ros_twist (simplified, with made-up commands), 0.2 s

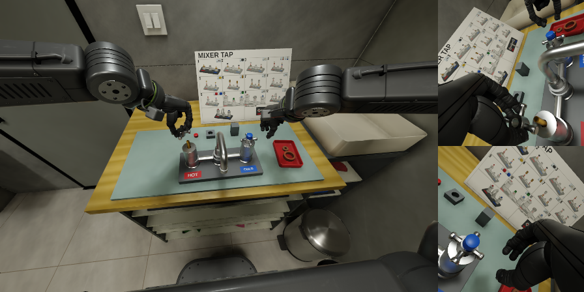R 447 -188 143, 0 0 -100, 100 -1 0, 20, tips 13 23 105, 20 56 105, 5 56 105, -8 34 55, -18 33 50. L 450 60 172, 1 0 -100, -72 69 0, 20, tips 12 -15 105, 20 -47 106, 6 -48 106, -8 -34 48, -18 -34 43. Base. Head -6 48. Camera 131 -9 446, 67 -7 -74, -10 -99 0

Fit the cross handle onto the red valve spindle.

right_twist: {linear: {x: 0.000, y: 0.000, z: 0.000}, angular: {x: 0.00, y: 0.00, z: 0.00}}
right_gripper: {position: 0.020}
right_thumb: {thumb_x: 0.000, thumb_y: 0.000, thumb_z: 0.000}
right_index: {index_x: 0.000, index_y: 0.000, index_z: 0.000}
right_middle: {middle_x: 0.000, middle_y: 0.000, middle_z: 0.000}
right_ring: {ring_x: 0.000, ring_y: 0.000, ring_z: 0.000}
right_little: {little_x: 0.000, little_y: 0.000, little_z: 0.000}
left_twist: {linear: {x: -0.016, y: -0.015, z: -0.058}, angular: {x: 0.00, y: 0.00, z: 0.00}}
left_gripper: {position: 0.005}
left_thumb: {thumb_x: -0.005, thumb_y: 0.000, thumb_z: 0.000}
left_index: {index_x: 0.000, index_y: 0.000, index_z: 0.000}
left_middle: {middle_x: 0.000, middle_y: 0.000, middle_z: 0.000}
left_ring: {ring_x: -0.005, ring_y: -0.004, ring_z: -0.004}
left_little: {little_x: -0.001, little_y: -0.005, little_z: 0.001}
cmd_vel: {linear: {x: 0.000, y: 0.000}, angular: {z: 0.00}}
head: {pan: 0.00, tilt: 0.00}
